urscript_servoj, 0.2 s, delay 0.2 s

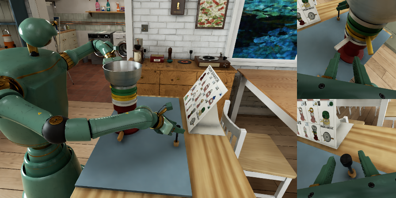R joints 90 24 -79 56 -106 35 -14, 798 -122 118, 71 47 -52, 55 -83 0, 52. L joints 135 74 -108 135 -96 48 -1, 464 170 249, 49 -63 -61, -79 -61 -1, 30. Torso joints 238. Base. Camera 720 -783 593, -8 89 -45, 100 9 1
servoj([1.5758, 0.4241, -1.3831, 0.9782, -1.8560, 0.6048, -0.2490]) # right
rq_move(134) # right
servoj([2.3643, 1.2984, -1.8877, 2.3601, -1.6767, 0.8451, -0.0257]) # left
rq_move(185) # left
set_torso([0.238])
set_base([0.000, 0.000, 0.0000])

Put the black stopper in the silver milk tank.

servoj([1.5784, 0.4224, -1.3885, 0.9798, -1.8733, 0.6019, -0.2220]) # right
rq_move(209) # right
